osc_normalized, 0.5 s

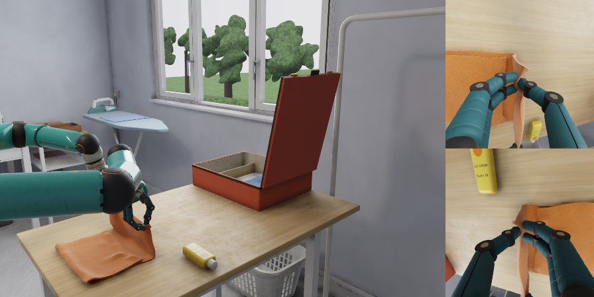R 557 -96 119, 25 0 -97, -97 -1 -25, 0, tips 0 -6 146, 12 12 146, -12 11 146. L 548 118 119, 26 1 -97, 97 1 26, 0, tips 0 4 146, 12 -11 146, -12 -10 146. Base. Camera 57 -1058 624, 63 74 -25, 76 -65 -1

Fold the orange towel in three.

[0.001, 0.002, 0.015, 0.000, 0.000, 0.000, 1.00, 0.000, 0.000, 0.000, 0.000, 0.000, 0.000, 0.000, 0.000, 0.000, 0.002, 0.004, 0.017, 0.000, 0.000, 0.000, 1.00, 0.000, 0.000, 0.000, 0.000, 0.000, 0.000, 0.000, 0.000, 0.000, 0.000, 0.000, 0.000]
